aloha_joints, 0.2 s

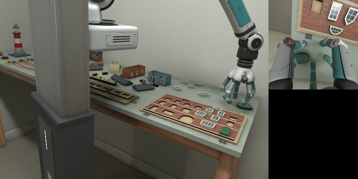R joints 34 59 83 0 39 -99, 564 -334 902, -1 0 -100, 41 91 0, 69, tips 0 -42 146, 40 -13 146, 25 34 146, -25 34 146, -40 -13 146. Torso joints 829. Base. Camera -349 -705 1244, 61 71 -35, 77 -63 6
[0.586, 1.026, 1.440, -0.002, 0.684, -1.729, 0.43, 0.000, -0.042, 0.146, 0.040, -0.013, 0.146, 0.025, 0.034, 0.146, -0.025, 0.034, 0.146, -0.040, -0.013, 0.146, 0.829, 0.000, 0.000, 0.000]

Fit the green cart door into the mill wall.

[0.561, 1.133, 1.241, 0.003, 0.767, -1.634, 0.44, 0.000, -0.042, 0.146, 0.040, -0.013, 0.146, 0.025, 0.034, 0.146, -0.025, 0.034, 0.146, -0.040, -0.013, 0.146, 0.829, 0.000, 0.000, 0.000]
